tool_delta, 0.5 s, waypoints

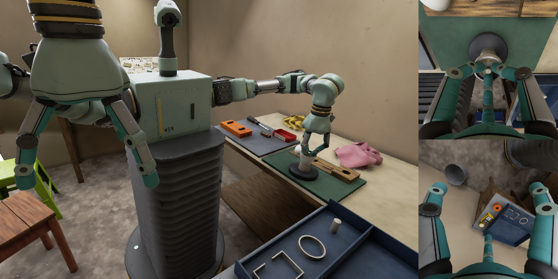R -139 155 234, 0 100 0, 83 0 55, 142, tips 0 -82 147, 71 41 147, -71 41 147. L 391 377 663, 1 100 0, 89 -1 -46, 14, tips 0 15 146, 13 -8 146, -13 -8 146. Base. Camera 489, 1 46 89, 100 -3 0

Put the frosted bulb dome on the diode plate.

R500500500 L508499480500500500521t500514500i511494500m488493500 B500500500
